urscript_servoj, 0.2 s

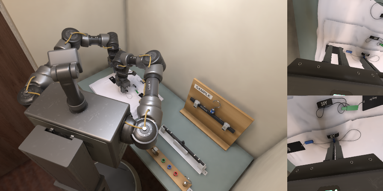R joints 100 -7 -114 81 -65 16 30, 500 36 38, -5 3 -100, -51 -86 0, 5. L joints 102 9 -115 70 -72 19 -59, 616 137 79, 0 0 -100, -51 -86 0, 19. Torso joints 720. Base. Camera -264 -347 1005, 61 18 -77, 32 -95 3
servoj([1.7375, -0.1257, -1.9843, 1.4175, -1.1346, 0.2775, 0.5273]) # right
rq_move(244) # right
servoj([1.7767, 0.1620, -2.0108, 1.2256, -1.2515, 0.3274, -1.0316]) # left
rq_move(211) # left
set_torso([0.720])
set_base([0.000, 0.000, 0.0000])

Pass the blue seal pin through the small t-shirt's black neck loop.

servoj([1.7379, -0.1235, -1.9949, 1.4039, -1.1342, 0.2774, 0.5119]) # right
rq_move(255) # right
servoj([1.7764, 0.1600, -2.0115, 1.2227, -1.2517, 0.3283, -1.0324]) # left
